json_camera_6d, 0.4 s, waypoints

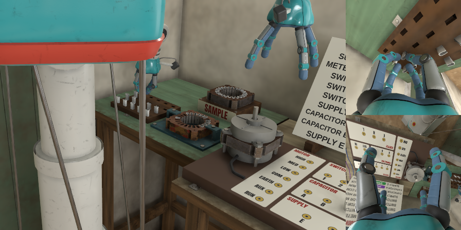R 218 -105 805, -6 92 40, -28 -40 87, 126, tips 0 -73 123, 72 0 123, 0 72 123, -72 0 123. L -98 -89 1385, -19 83 52, 70 49 -52, 19, tips 0 16 123, 17 0 123, 0 -16 123, -17 0 123. Base. Camera 534, 6 -92 -40
{"right": {"position": [0.218, -0.105, 0.805], "rotation": [-0.958, 0.059, -0.281, -0.281, -0.398, 0.873], "gripper": 0.126, "thumb": [0.000, -0.073, 0.123], "index": [0.072, 0.000, 0.123], "middle": [0.000, 0.072, 0.123], "ring": [-0.072, 0.000, 0.123]}, "left": {"position": [-0.098, -0.089, 1.385], "rotation": [0.685, -0.267, 0.677, 0.702, 0.490, -0.517], "gripper": 0.019, "thumb": [0.000, 0.016, 0.123], "index": [0.017, 0.000, 0.123], "middle": [0.000, -0.016, 0.123], "ring": [-0.017, 0.000, 0.123]}, "base": [0.000, 0.000, 0.000]}

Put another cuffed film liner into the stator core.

{"right": {"position": [0.218, -0.104, 0.806], "rotation": [-0.958, 0.059, -0.281, -0.281, -0.397, 0.873], "gripper": 0.126, "thumb": [0.000, -0.073, 0.123], "index": [0.072, 0.000, 0.123], "middle": [0.000, 0.072, 0.123], "ring": [-0.072, 0.000, 0.123]}, "left": {"position": [-0.100, -0.071, 1.394], "rotation": [0.685, -0.260, 0.680, 0.699, 0.498, -0.514], "gripper": 0.010, "thumb": [0.000, 0.011, 0.123], "index": [0.012, 0.000, 0.123], "middle": [0.000, -0.011, 0.123], "ring": [-0.013, 0.000, 0.123]}, "base": [0.000, 0.000, 0.000]}
